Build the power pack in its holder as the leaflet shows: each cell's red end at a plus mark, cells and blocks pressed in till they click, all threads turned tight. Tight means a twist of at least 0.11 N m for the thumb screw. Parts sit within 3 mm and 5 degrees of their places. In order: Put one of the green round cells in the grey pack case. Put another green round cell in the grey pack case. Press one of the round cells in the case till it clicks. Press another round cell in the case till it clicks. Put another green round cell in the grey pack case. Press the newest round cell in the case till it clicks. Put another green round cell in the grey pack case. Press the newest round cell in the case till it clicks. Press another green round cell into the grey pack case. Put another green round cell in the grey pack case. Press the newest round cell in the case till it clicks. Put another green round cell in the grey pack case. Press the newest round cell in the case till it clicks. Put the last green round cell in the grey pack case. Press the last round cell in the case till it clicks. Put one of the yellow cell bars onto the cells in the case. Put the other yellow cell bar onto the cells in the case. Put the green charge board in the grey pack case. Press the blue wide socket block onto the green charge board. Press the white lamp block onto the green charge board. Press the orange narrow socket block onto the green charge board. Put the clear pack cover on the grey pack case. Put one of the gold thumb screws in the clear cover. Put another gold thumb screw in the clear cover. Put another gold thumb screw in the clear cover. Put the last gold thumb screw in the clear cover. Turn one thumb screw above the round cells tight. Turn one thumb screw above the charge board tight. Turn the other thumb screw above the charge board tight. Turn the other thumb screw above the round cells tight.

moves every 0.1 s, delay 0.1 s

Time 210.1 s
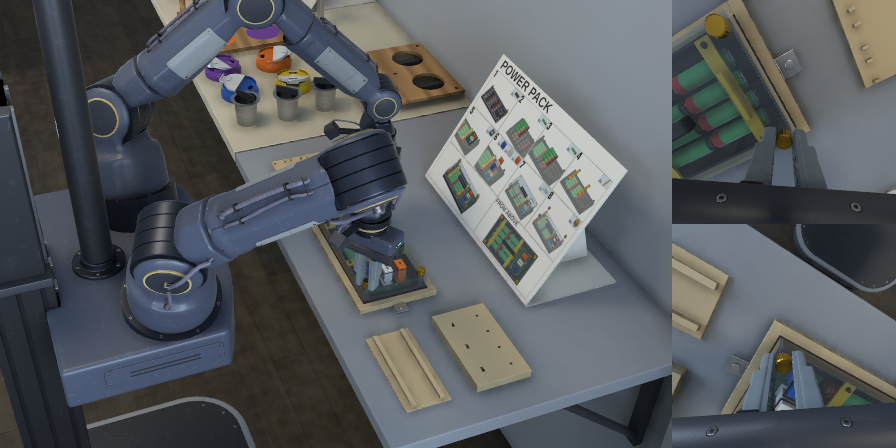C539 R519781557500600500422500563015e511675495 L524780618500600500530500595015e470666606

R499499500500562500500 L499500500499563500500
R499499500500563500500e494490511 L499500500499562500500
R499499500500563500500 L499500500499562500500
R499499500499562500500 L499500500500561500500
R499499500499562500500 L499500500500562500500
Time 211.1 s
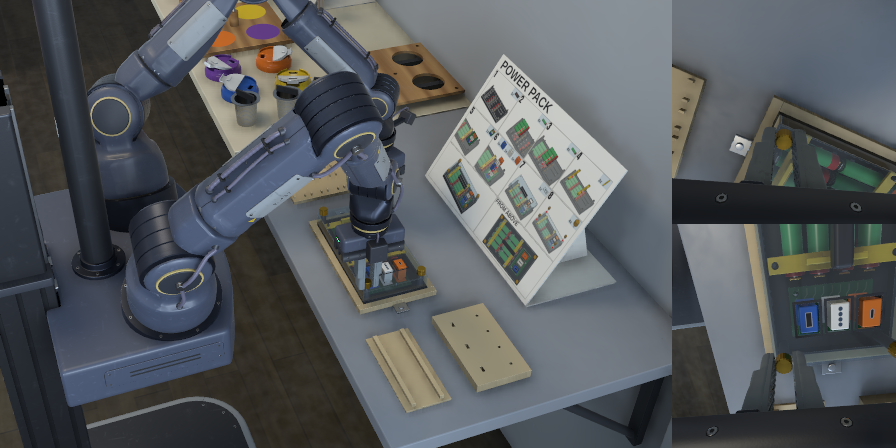C539 R519781557500600500597500522015e503662508 L525781618500600500556500417015e468668629

R499499500500563500500e492493514 L498500500500562500500
R499499500500562500500 L498500500500561500500
R499499500500561500500 L499500500500561500500
R499499500500562500500 L499500500500563500500
R499499500500562500500 L499500500500562500500
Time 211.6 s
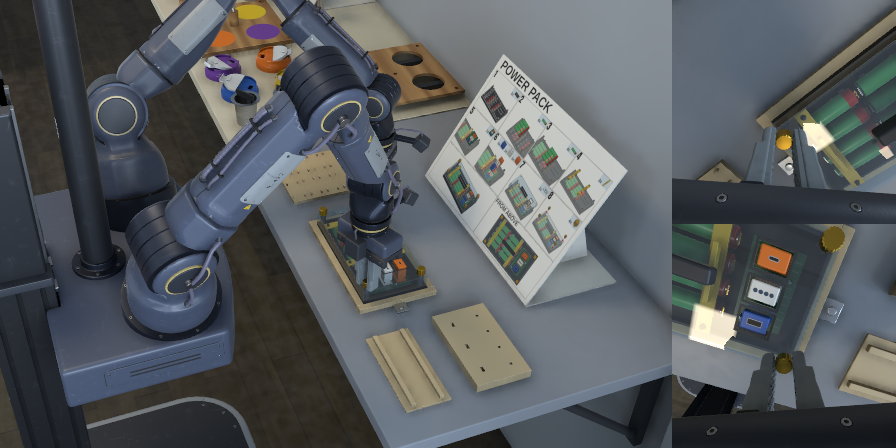C539 R519781557500600500562500421015e499658516 L524781618500600500450500414015e467673640

R499499500500561500500 L499500500500561500500
R499499500500563500500 L499500500500563500500
R499499500499562500500 L499500500500562500500e499515517
R499499500499561500500 L499500500500561500500
R499499500500562500500 L499500500500562500500
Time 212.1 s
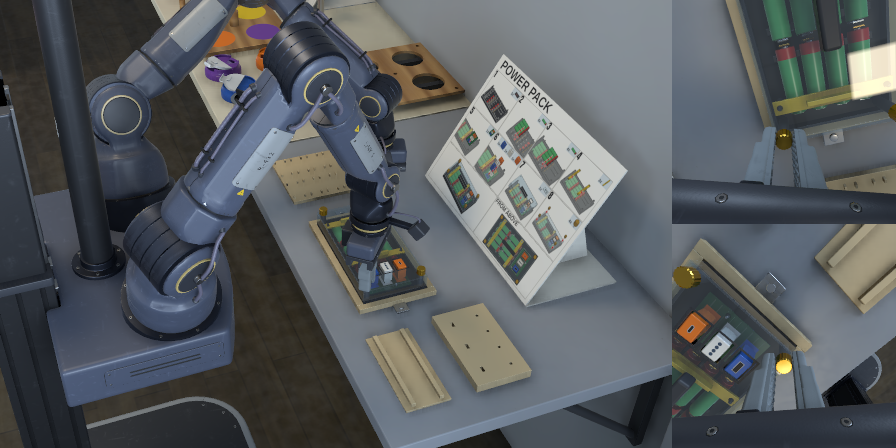C539 R519781557500600500456500410015e493655526 L524781618500600500400500508015e466679648

R499499500500561500500e490498518 L499500500500562500500
R499499500500561500500 L499500500500562500500
R499499500500561499500 L499500500500561500500
R499499500499562499500 L499500500500562500500
R499499500499561500500 L499500500500562500500e499516512
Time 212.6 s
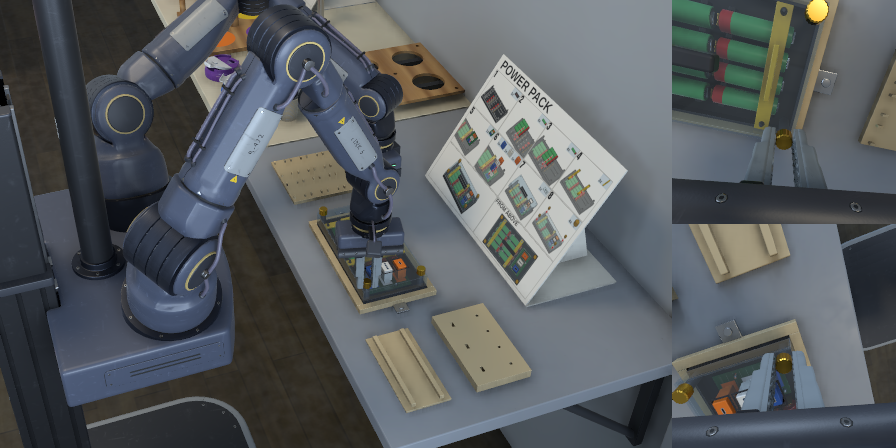C539 R519781557500600500400500501015e487653536 L524781618500600500464500593015e466685655

R499499500500553500500 L499500500500553500500
R499499500500545500500e492502514 L499500500500545500500
R499499500500531500500 L499500499500532500500
R499499500500521500500 L499499500500522500500e500509505
R499499500500511500500 L499499500500511500500
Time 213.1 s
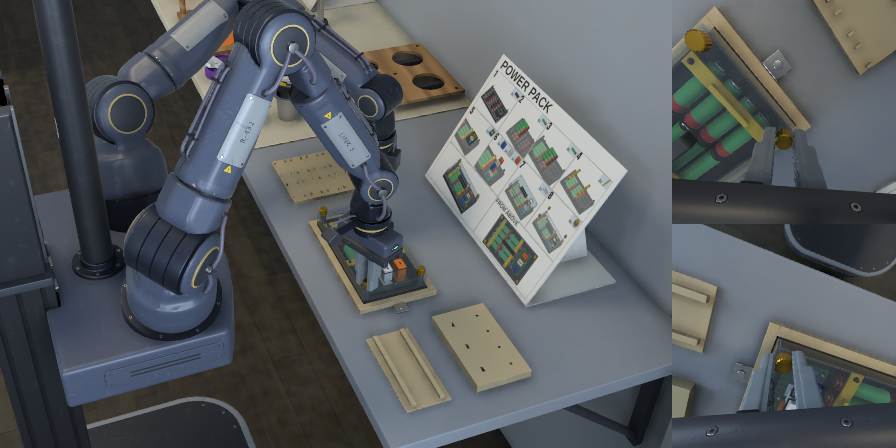C539 R519781557500600500431500572015e481654545 L524781618500600500542500591015e465691659

hold
hold
R499499499500500500510 L499499499500500500510
R499499499500500500509 L499499499500500500509
hold
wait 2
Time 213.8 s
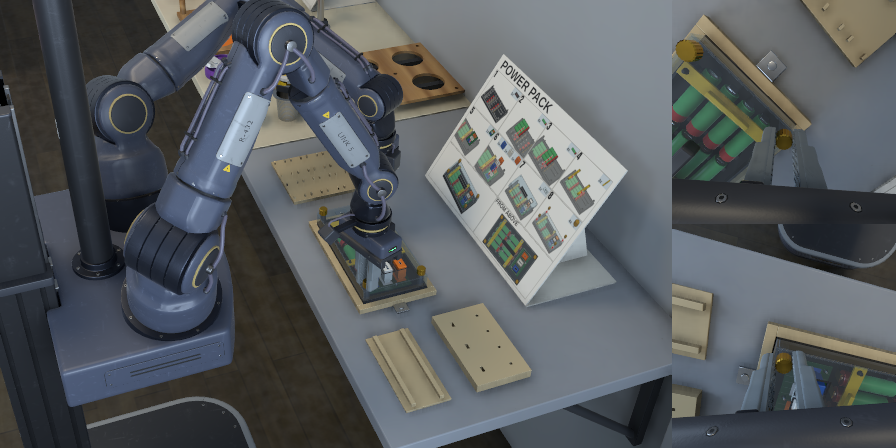C539 R519781557500600500436500576023e481654546 L524781618500600500547500588021e465692660

L500500500
R499500500500496499500 L500500500500496500500
R499500500500475499500 L499500499500475500500
R499499500500452500500 L499499499500453499500
R500499499500440500500 L500499499500440499500
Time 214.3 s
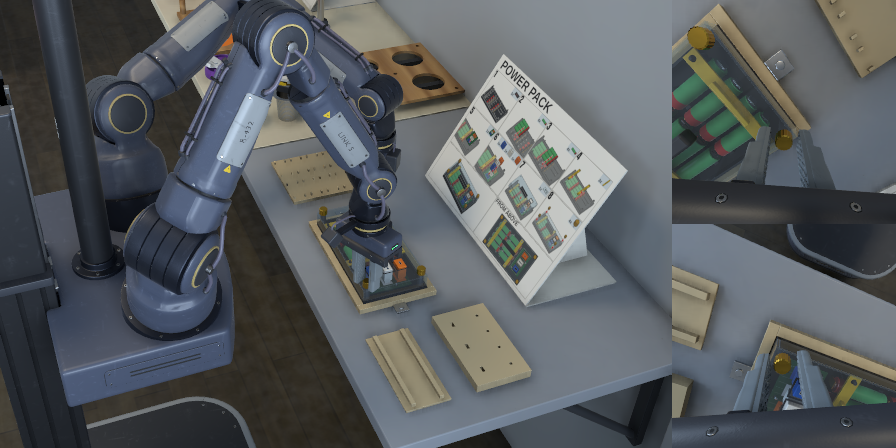C539 R519781557500600500414500551024e482654543 L524781618500600500516500599024e465690658

R500499499500438500500 L500499499500437500500e502490492
R499499499500437500500 L499499500500437500500
R499499500500438500500 L499499500500438500500
R499500499500439500500 L499499500500439500500
R499500499500440501500e516504477 L499499499500439500500
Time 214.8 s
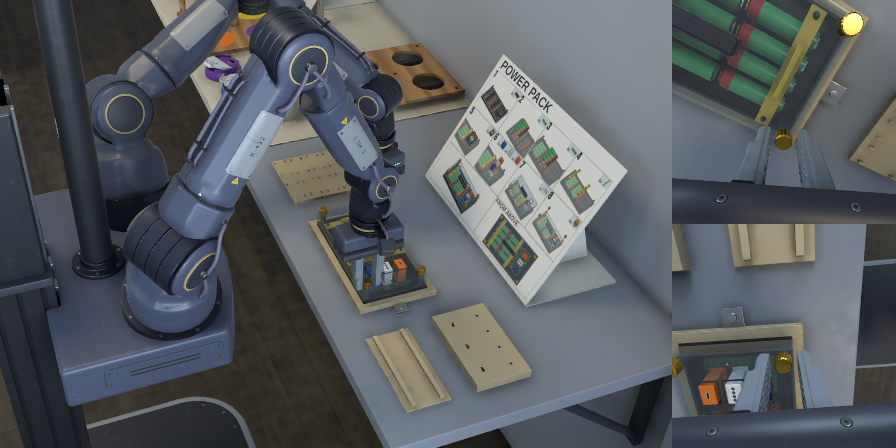C539 R519781557500600500412500453024e488653534 L524781618500600500424500565024e466685654

R499499499500440501500 L499499499500439500500
R500499500500439500500 L499499499500438500500e502491489
R499499500500437500500 L499499500500437500500
R499500500500438500500 L499499500500438500500
R499500499500439500500 L500499500500438500500
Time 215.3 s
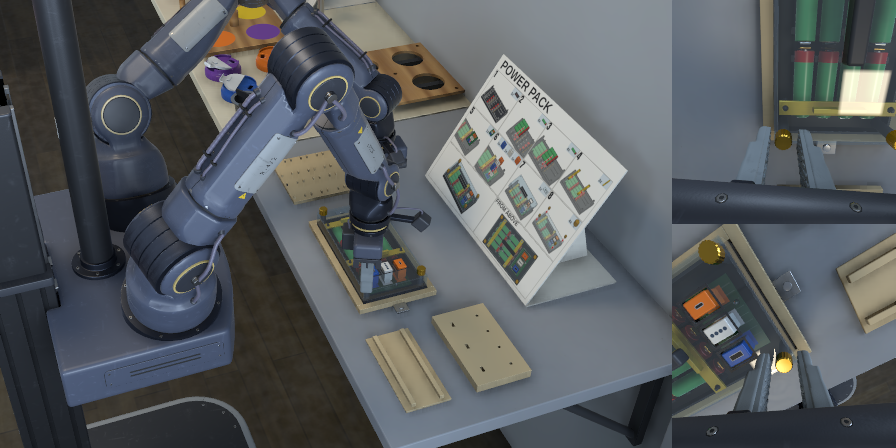C539 R519781557500600500503500400024e494655523 L524781618500600500408500461024e466679648

R499500499500439500500 L499499499500438500500
R499499500500438500500 L499499500500438500500
R499499500500437500500 L499499500500438500500
R499499500500438500500 L499499500500438500500
R499500500500439500500 L499499499500439500500e503493485
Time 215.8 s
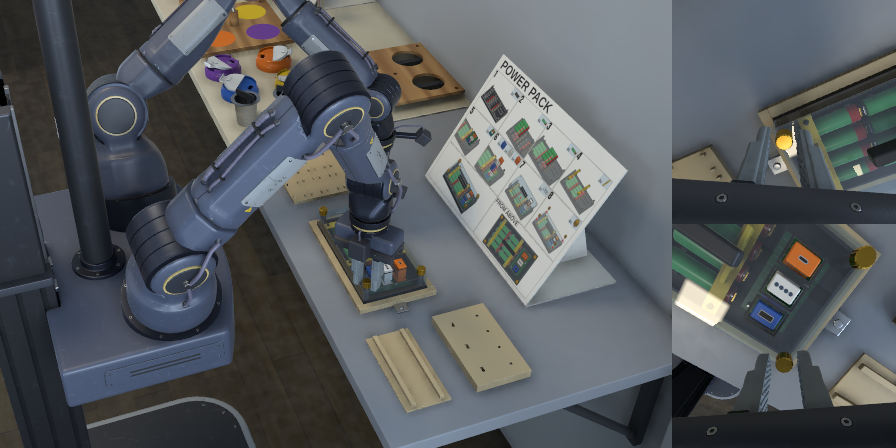C539 R519781557500600500595500468024e501660513 L524781618500600500505500400024e467671637

R499500500500437500500 L499499499500437500500
R499500500500439500500e512513483 L499500500500439500500
R499499500500440500500 L499500500500439500500
R499499499500438500500 L499499500500437500500
R499499500500438500500 L499499500500438500500
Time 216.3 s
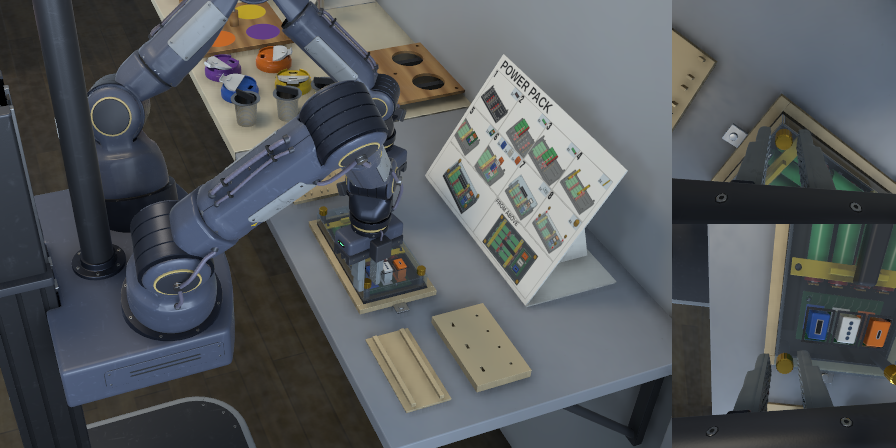C539 R519781557500600500577500563024e505664506 L524781618500600500588500452024e468669629

R499500500500439500500 L499499500500439500500
R499500500500438500500 L499499500500438500500
R499500500500437500500 L499499500500438500500
R499499500500438500500 L499500500501439500500e503499479
R499499500500437500500 L499500500501437500500
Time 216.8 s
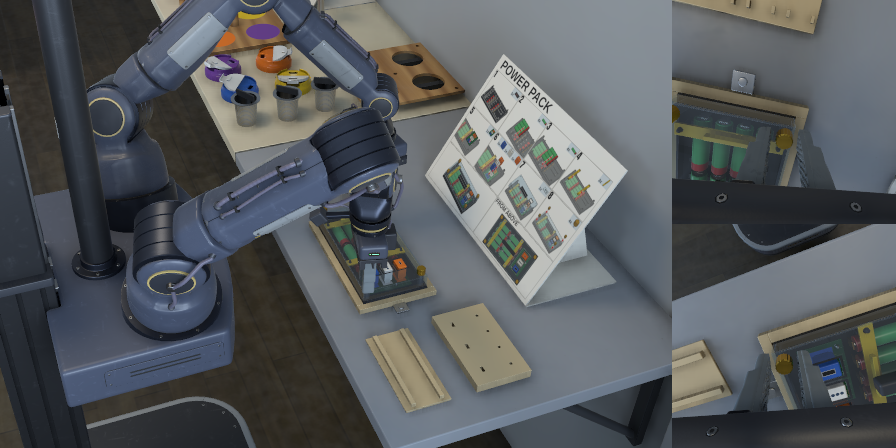C539 R519781557500600500478500597024e509670499 L524781618500600500582501557024e469666617

R499499500500438500500 L499499500500438500500
R499500500501442500485 L499499500500443499485e504502470
R499500500500462500500 L499499500500463499500
R499500500500486500500 L499499500500486500500
R499499501
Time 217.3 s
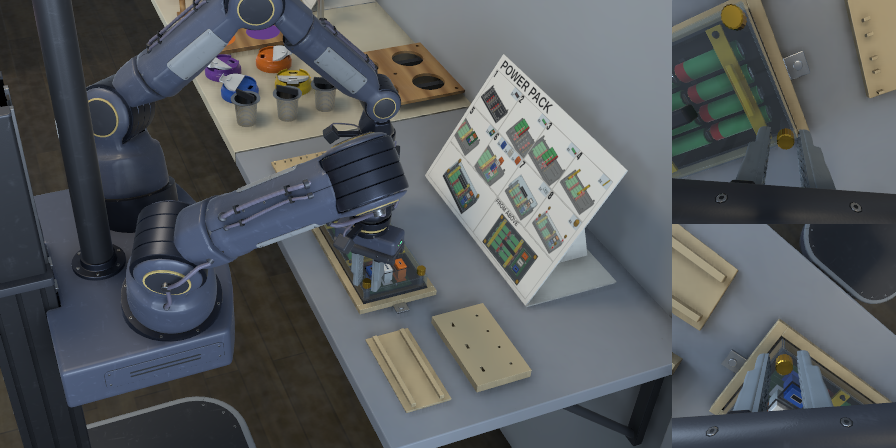C539 R519781557500600500410500544017e512675494 L525781617500600500508500600023e470666605

L499500500500500500500
hold
R499499501500504500500 L499500500500504500500
R499499501500525500500e499498502 L499500499500525500493
R499499501500547500500 L499500499500548500500
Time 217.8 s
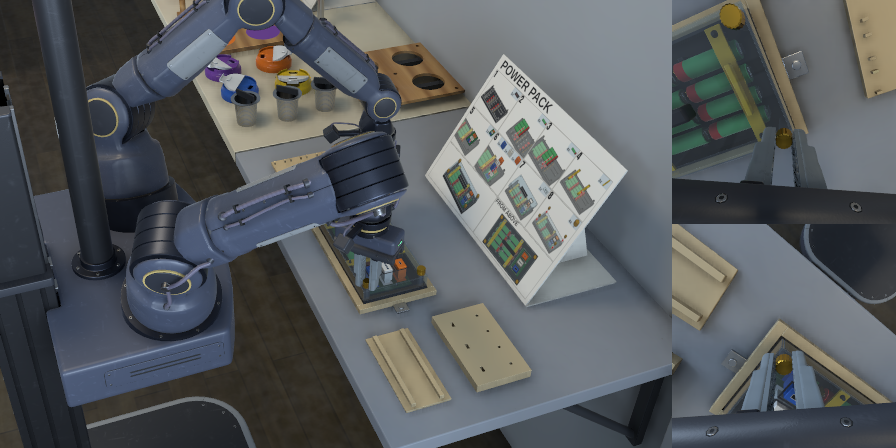C539 R519781557500600500417500555015e512675495 L525781618500600500520500598014e470666606

R499499501500560500500 L499500499500560500500
R499499501500561499500 L499500500500562500500
R499499500500563499500 L499500500500564500500
R500499500500561500500 L499500500499562500500
R500499500500563500500 L499500500499563500500
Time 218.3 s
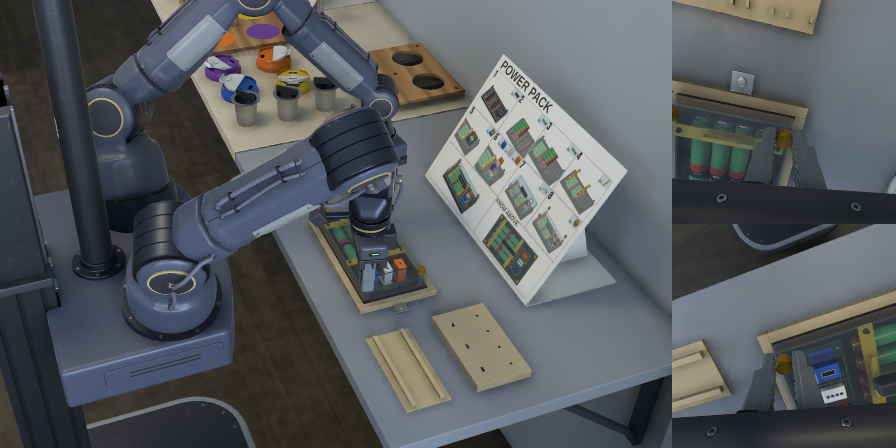C539 R519781557500600500511500599015e508669501 L524781618500600500597500526014e469666618

R499499500500563500500e494491511 L499500500500562500500
R499499499500562500500 L499500500500562500500
R499499499500563500500 L499500500500563500500
R499499499499562500500 L499500500500562500500
R499499499499562500500 L499500500500561500500
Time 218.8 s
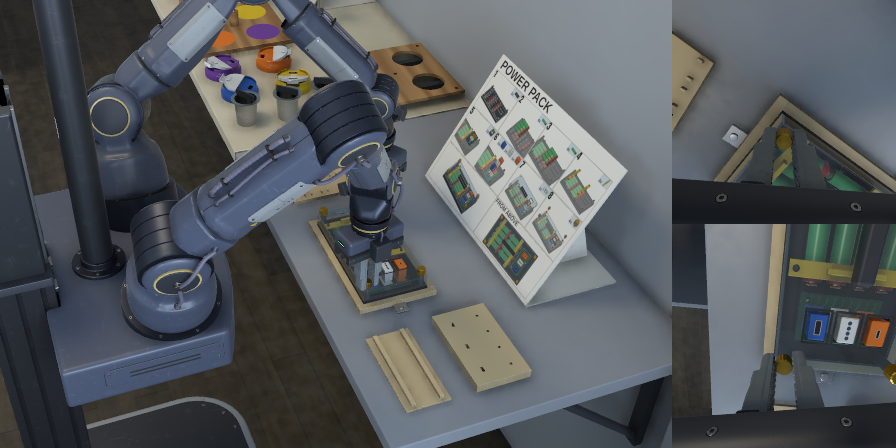C539 R519781557500600501590500543015e505664506 L524781618500600500573500431014e468668627

R498499499499562500500 L499500500500561500500
R498499499500562500500 L499500500500562500500
R498499499500561500500 L499500500500561500500e499512522
R498499499500561500500 L499500500500562500500
R498499499500562500500 L499500500500563500500
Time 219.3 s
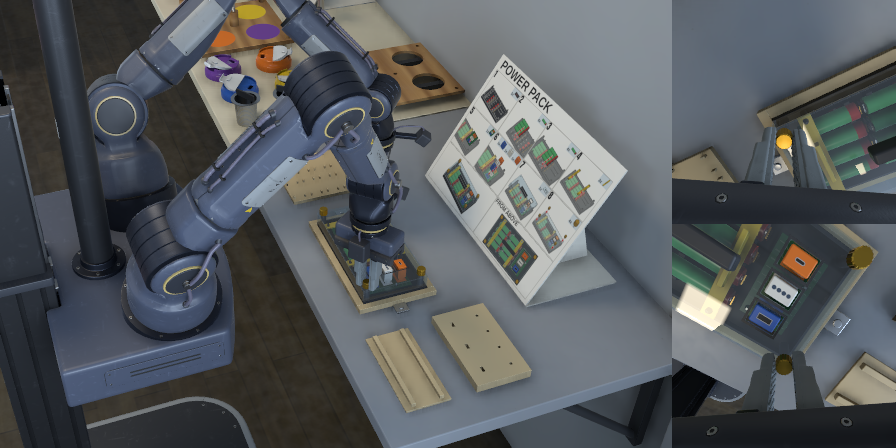C539 R519781557500600500578500438015e500659514 L524781618500600500471500404014e467672638

R498499500500563501500 L499500500500562500500
R498499500500562501500 L499500500500561500500
R498499500500563501500e491496517 L499500500500563500500
R498499500500562500500 L499500500500563500500
R498499500500562500500 L499500500500562500500
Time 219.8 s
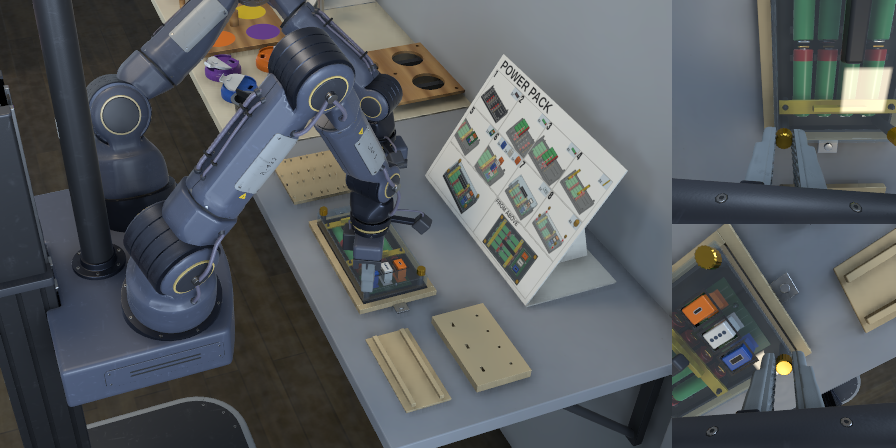C539 R519781557500600500477500403015e494655523 L525781618500600500401500485014e466677647

R498499500500562500500 L499500500500562500500
R498499501500562500500 L499500499500563500500e499516515
R498499501500561500500 L499500499500562500500
R498499501500561500500e490500519 L498500499500562500500
R498499501500562500500 L498500499500562500500
